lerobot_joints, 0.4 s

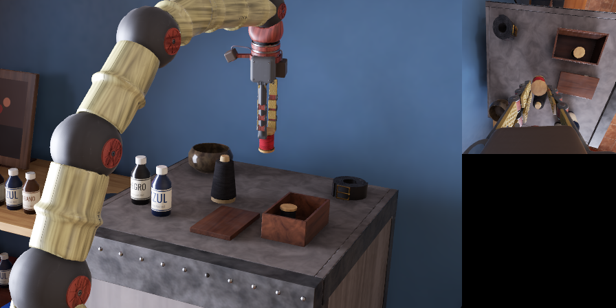R joints 7 23 11 58 3 78 71, 742 -67 201, 16 3 -99, -97 -20 -16, 36. Torso joints 438. Camera -861 -720 651, 87 40 -29, 43 -90 4
{"j1.pos": 6.5, "j2.pos": 23.3, "j3.pos": 11.1, "j4.pos": 58.1, "j5.pos": 2.7, "j6.pos": 78.4, "j7.pos": 71.4, "grip.pos": 27, "t1.pos": 438.4}

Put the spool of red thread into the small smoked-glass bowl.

{"j1.pos": -1.8, "j2.pos": 30.4, "j3.pos": 9.0, "j4.pos": 50.5, "j5.pos": 2.3, "j6.pos": 75.5, "j7.pos": 79.7, "grip.pos": 26, "t1.pos": 438.4}
